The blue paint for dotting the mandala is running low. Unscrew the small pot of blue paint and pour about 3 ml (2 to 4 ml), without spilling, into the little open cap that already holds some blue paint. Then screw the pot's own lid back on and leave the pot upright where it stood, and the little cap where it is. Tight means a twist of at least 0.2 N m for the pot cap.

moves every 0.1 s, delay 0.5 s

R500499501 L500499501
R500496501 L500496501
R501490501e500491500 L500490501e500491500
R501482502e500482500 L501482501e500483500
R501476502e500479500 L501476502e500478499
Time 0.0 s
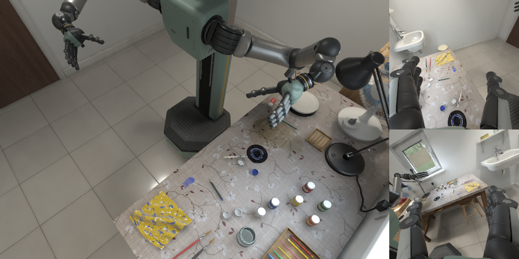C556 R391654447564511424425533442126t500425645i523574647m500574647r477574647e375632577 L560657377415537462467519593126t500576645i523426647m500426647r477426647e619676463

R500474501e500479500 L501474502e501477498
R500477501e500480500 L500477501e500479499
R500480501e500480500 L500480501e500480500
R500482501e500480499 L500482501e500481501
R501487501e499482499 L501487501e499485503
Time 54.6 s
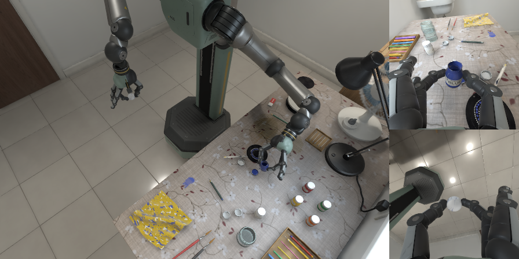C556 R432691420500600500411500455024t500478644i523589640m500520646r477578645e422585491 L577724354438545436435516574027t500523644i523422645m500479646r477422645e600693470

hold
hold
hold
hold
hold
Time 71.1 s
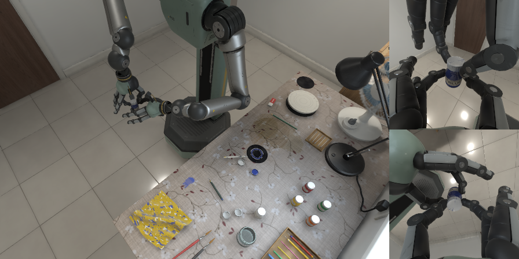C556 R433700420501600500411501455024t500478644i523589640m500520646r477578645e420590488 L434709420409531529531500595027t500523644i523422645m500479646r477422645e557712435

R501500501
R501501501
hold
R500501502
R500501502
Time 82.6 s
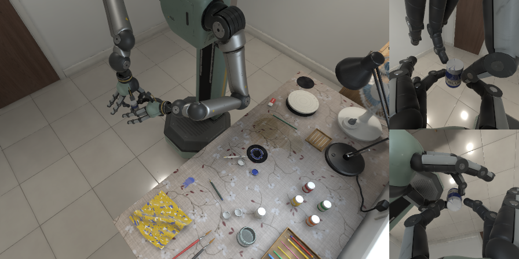C556 R433702420500600500411500455037t500472645i523600631m500527646r477603629e420591488 L434709420409531529531500595027t500523644i523422645m500479646r477422645e557712435

R500500501500502500500t500512494i500497503m500479490r500494505
R500500501500515500500t500514494i500494505m500478491r500492506
R500499502500529500500t500516494i500494504m500478491r500493505
R500499502500540500500i500494504m500478492r500494505
R500499502500547500500t500515495r500493504
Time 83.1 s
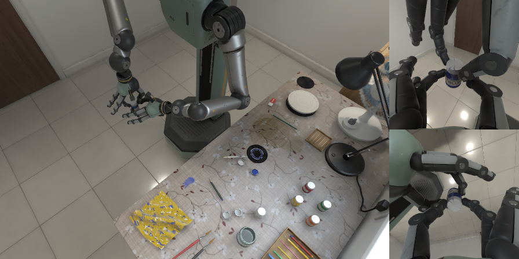C556 R433702420500600500411500455026t500478646i523600632m500522647r477603629e420591488 L434709420409531529531500595027t500523644i523422645m500479646r477422645e557712435

R500499502500549500500i500493504r500493504
R500500502500550500500i500493504r500493504
R501500501500550500500i500493504m500477491r500493504
R501499502500550500500i500494503r500493504
R501499502500549500500i500495502r500493504
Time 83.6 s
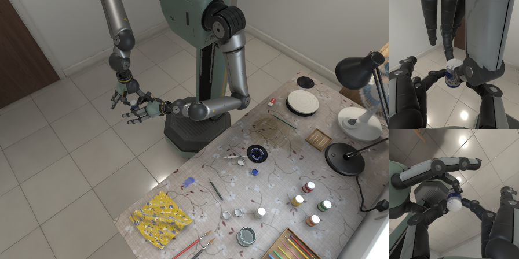C556 R433702420500600500400500502024t500479644i523591638m500521646r477594636e417594487 L434709420409531529531500595027t500523644i523422645m500479646r477422645e557712435

R500500502500549500500
R500500502500545500500i500496502r500496502
R501499502500539500500
R501499502500523500500
hold
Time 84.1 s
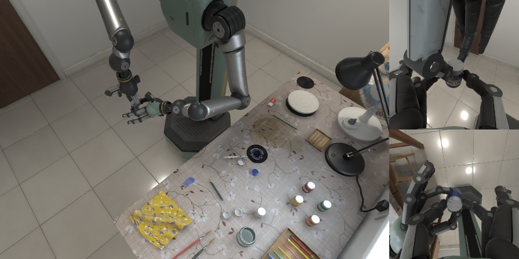C556 R433702420500600500443500582024t500479644i523582643m500521646r477583643e411602487 L434709420409531529531500595027t500523644i523422645m500479646r477422645e557712435

R500499501500501500500
hold
hold
Rt500511496m500483494
Rt500504499m500494498
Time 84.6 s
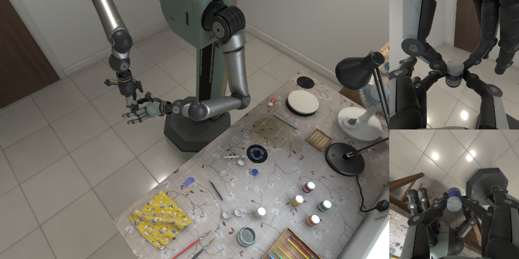C556 R433702420500600500505500600024t500479645i523578645m500520646r477578645e408608487 L434709420409531529531500595027t500523644i523422645m500479646r477422645e557712435

Rt500499500m500501500
hold
R501498502t500499500
R501498502500498500500t500499500m500501500
R500498501500487500500t500497500m500503500
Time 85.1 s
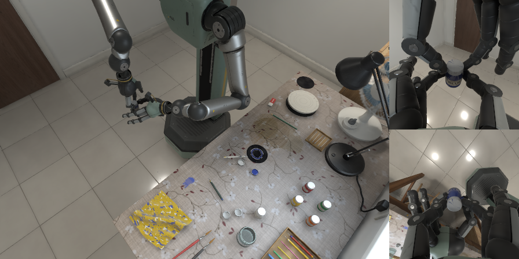C556 R432702420500600500505500600024t500479645i523578645m500521646r477578645e408608487 L434709420409531529531500595027t500523644i523422645m500479646r477422645e557712435

R500498501500473500500t500496500m500504500e506491499
R501499501500463500500
R500499501499457500500i500508496r500508496
R500499502499454500500i500514492r500514492
R500499502500454500500i500519488r500514492
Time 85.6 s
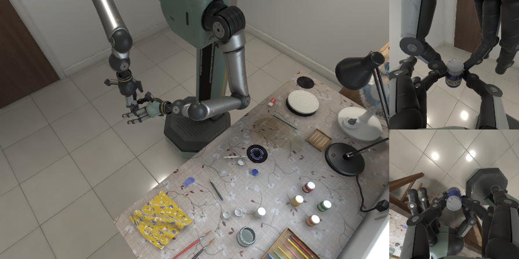C556 R433702420500600500501500600029t500476645i523578645m500523646r477578645e408608487 L434709420409531529531500595027t500523644i523422645m500479646r477422645e557712435

R501499501500454500500i500517489r500513491
R500499501500454500500r500512491
R500499501500454500500i500507494r500510492
R500499502500455499500e512487500
R500500502499458499500i500503498r500504497
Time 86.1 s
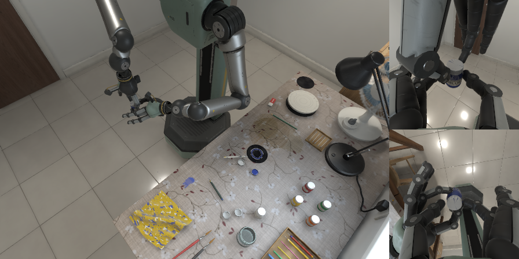C556 R433702420500600500432500573036t500473645i523586641m500526646r477587641e411602487 L434709420409531529531500595027t500523644i523422645m500479646r477422645e557712435

R500501501499464500500
R500500501500479500500
R500499501500493500500
hold
hold
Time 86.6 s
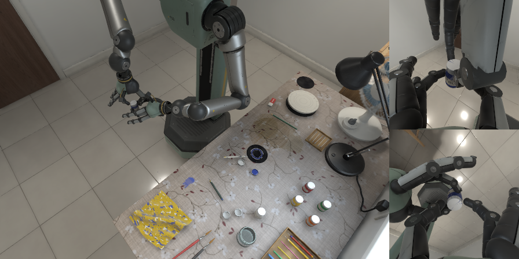C556 R433702420500600500400500495036t500472645i523601630m500526646r477601630e417595487 L434709419409531529531500595027t500523644i523422645m500479646r477422645e557712435

Rt500502500m500498500
Rt500506500m500495500
Rt500509500m500492500
Rt500505500m500490500
Rt500505500m500501500
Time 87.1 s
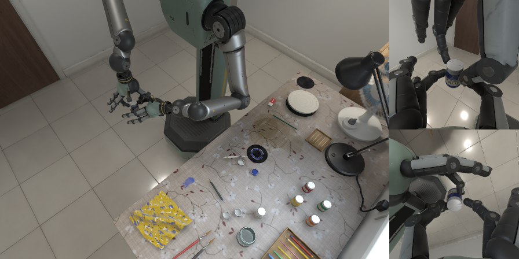C556 R433702420500600500405500469036t500472645i523603629m500526646r477603629e419592487 L434709419409531529531500595027t500523644i523422645m500479646r477422645e557712435

Rt500508497i500498502m500487495r500499501
Rt500518493i500494505m500474488r500496504
Rt500525488m500462480r500493506
Ri500494505r500492506
Rt500525488i500494505m500462480r500493505
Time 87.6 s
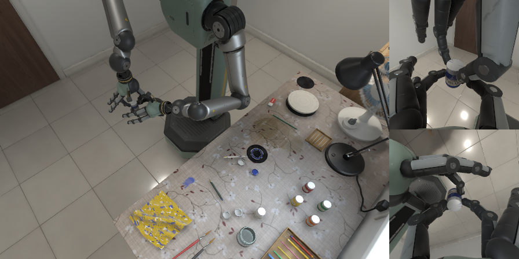C556 R433702420500600500405500469027t500477645i523603629m500522647r477603629e419592487 L434709420409531529531500595027t500523644i523422645m500479646r477422645e557712435

Rt500525488i500494505m500461479r500494505
Ri500493505m500460478r500493504
Rt500526488r500493504
R500499502500501500500r500493504
R500499502500506500500i500497502r500493504
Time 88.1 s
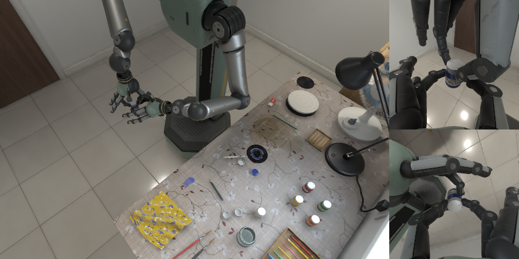C556 R433702420500600500405500469023t500480644i523597634m500521646r477595635e419593487 L434709420409531529531500595027t500523644i523422645m500479646r477422645e557712435

R500499502500512500500i500496502r500493504
R500499502500517500500
R500499502500521500500
R500499502500521500500i500496502r500497501
R500499502500519500500
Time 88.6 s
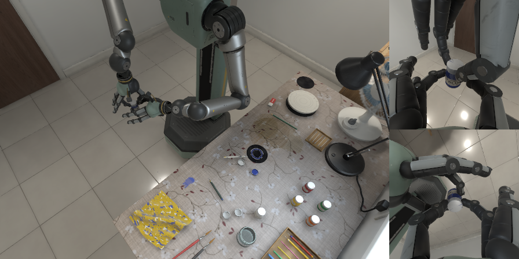C556 R433702420500600500404500470022t500480644i523589640m500521646r477586641e419593487 L434709420409531529531500595027t500523644i523422645m500479646r477422645e557712435

R500499502500517500500i500496502r500498501
R500499502500515500500
R500499502500513500500
R501499502500511500500i500497501
R501499502500508500500
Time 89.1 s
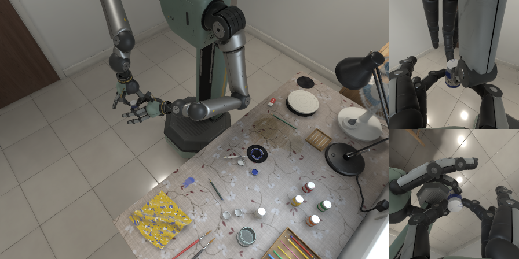C556 R433702420500600500400500504022t500480644i523584643m500521646r477579645e417595487 L434709420410531529531500595027t500523644i523422645m500479646r477422645e557712435

R501499502500506500500
R500499502500505500500
R500499502500504500500
R500499502500504500500
R500499502500504500500 L500499501
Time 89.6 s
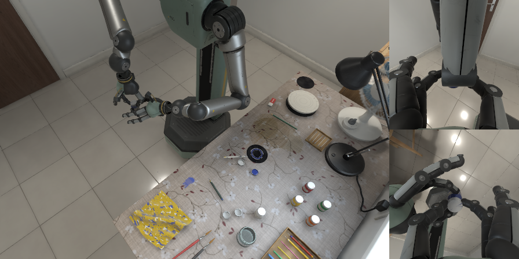C556 R433702420500600500404500528023t500480644i523580644m500521646r477578645e415597487 L434709420410531530532500595027t500523644i523422645m500479646r477422645e557712435

R500499502500504500500
R500499502500504500500
R500499502500504500500
R500499502500504500500
R500499502500504500500
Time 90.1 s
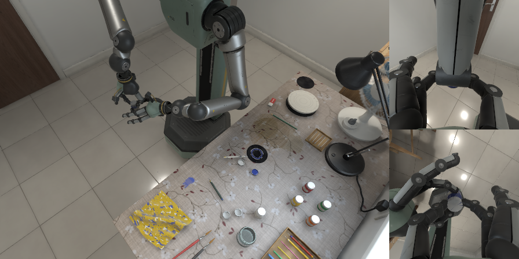C556 R433702420500600500406500535023t500480644i523578645m500521646r477578645e414598487 L434709420410531530531500595027t500523644i523422645m500478646r477422645e557712435

R500499502500504500500
R501499502500504500500
R501499502500504500500
R501499502500504500500
R500499502500503500500
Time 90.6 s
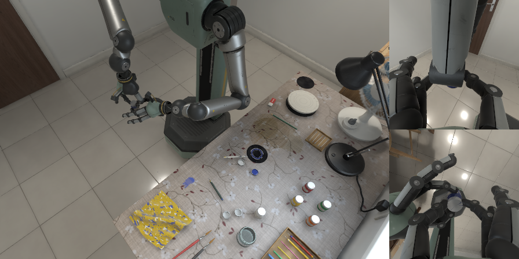C556 R433702420500600500409500541023t500480644i523578645m500521646r477578645e414598487 L434709420410531530532500595027t500523644i523422645m500478647r477422645e557712435

R500499502500503500500 Lt500475490
R500499502500504500500
R500499502500504500500
R501499503500504500500
R500499503500504500500 Lm500542476
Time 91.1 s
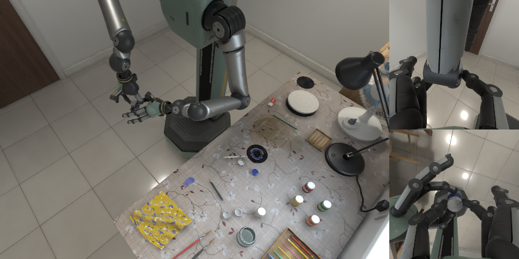C556 R433702420500600500412500547023t500480644i523578645m500521646r477578645e414599487 L434709420410531530532500595027t500522643i523422645m500478647r477422645e557712435

R500499502500504500500
R500499502500504500500
R500499502500504500500
R500499502500506500500
R499499502500508500500
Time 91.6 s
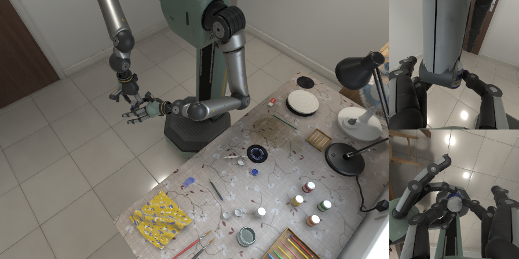C556 R433702420500600500414500552023t500480644i523578645m500521646r477578645e413599487 L434709420410531530532500595026t500522643i523422645m500478647r477422645e557712435

hold
hold
hold
hold
hold
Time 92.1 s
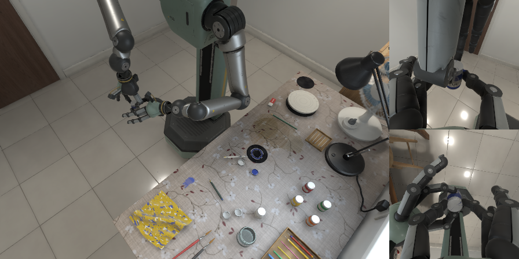C556 R433702420500600500419500558023t500480644i523578645m500521646r477578645e413600487 L434709420410531530532500595026t500522643i523422645m500479647r477422645e557712435

hold
hold
hold
hold
hold
